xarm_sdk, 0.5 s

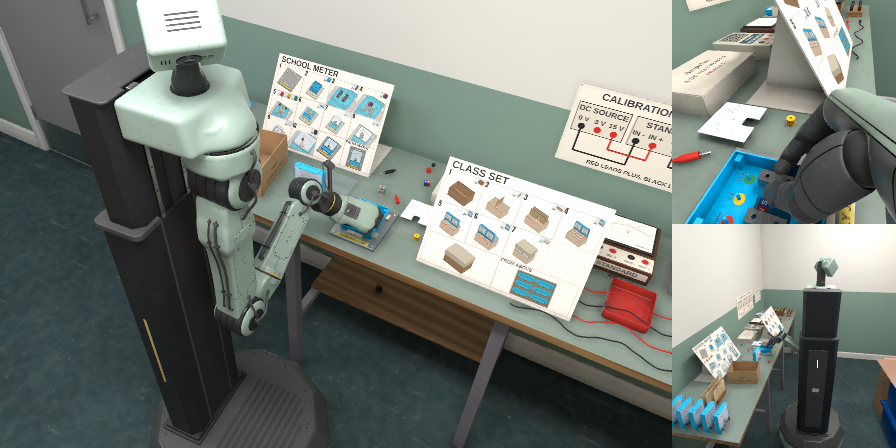R 238 434 848, 2 62 -78, 100 -4 0, 1, tips 21 42 148, 22 70 150, 8 54 76, -13 51 68. Base. Camera 626 -711 1947, -29 67 -68, 91 42 2
arm.set_servo_cartesian([238.2, 433.7, 847.9, -180.0, -38.5, 87.9])
arm.set_gripper_position(8)
arm.move_thumb(21.1, 41.9, 148.4)
arm.move_index(21.7, 70.2, 149.9)
arm.move_middle(8.3, 54.1, 76.2)
arm.move_ring(-13.5, 51.4, 67.8)
base.move(0.0, 0.0, 0.0)

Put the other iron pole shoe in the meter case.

arm.set_servo_cartesian([235.7, 435.3, 844.6, -181.8, -38.4, 91.5])
arm.set_gripper_position(0)
arm.move_thumb(22.7, 46.0, 147.3)
arm.move_index(21.9, 65.0, 147.9)
arm.move_middle(8.3, 53.1, 78.3)
arm.move_ring(-13.5, 51.5, 68.5)
base.move(0.1, 0.0, 0.0)
